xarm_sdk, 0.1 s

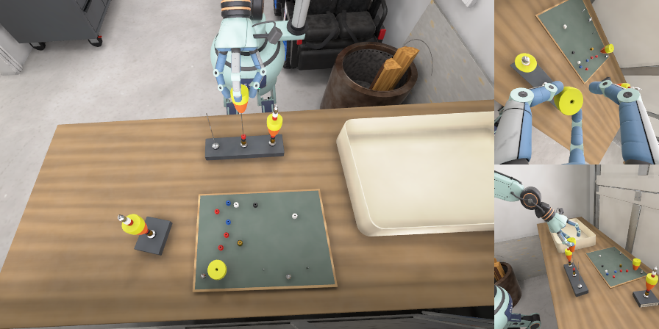R 437 -37 267, 59 -3 -81, 33 -90 28, 47, tips 0 -32 147, 26 15 146, -28 17 146. Base. Camera 842 -24 689, -46 -1 -89, 5 100 -4
arm.set_servo_cartesian([436.7, -36.9, 266.6, 160.9, -31.5, 30.3])
arm.set_gripper_position(280)
arm.move_thumb(0.0, -31.7, 146.5)
arm.move_index(25.9, 15.3, 145.7)
arm.move_middle(-27.8, 16.7, 146.2)
base.move(0.0, 0.0, 0.0)

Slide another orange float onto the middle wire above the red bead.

arm.set_servo_cartesian([437.7, -37.2, 255.6, 161.0, -31.5, 30.3])
arm.set_gripper_position(264)
arm.move_thumb(0.0, -30.5, 145.5)
arm.move_index(26.5, 15.0, 145.6)
arm.move_middle(-25.9, 14.2, 145.4)
base.move(-0.1, 0.0, 0.0)
